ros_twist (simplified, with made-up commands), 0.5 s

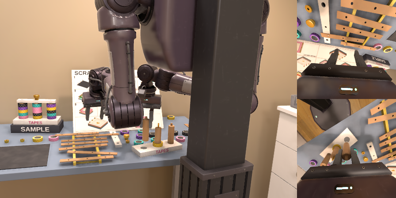R 301 27 113, 0 0 -100, 52 85 0, 25. L 486 188 106, 43 0 -90, 1 100 0, 51. Base. Camera -691 471 472, 89 -40 -23, -41 -91 4

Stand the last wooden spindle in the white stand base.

right_twist: {linear: {x: -0.018, y: 0.020, z: -0.034}, angular: {x: 0.00, y: 0.00, z: 0.00}}
right_gripper: {position: 0.000}
left_twist: {linear: {x: 0.001, y: 0.001, z: -0.002}, angular: {x: 0.00, y: 0.00, z: 0.00}}
left_gripper: {position: 0.051}
cmd_vel: {linear: {x: 0.000, y: 0.000}, angular: {z: 0.000}}
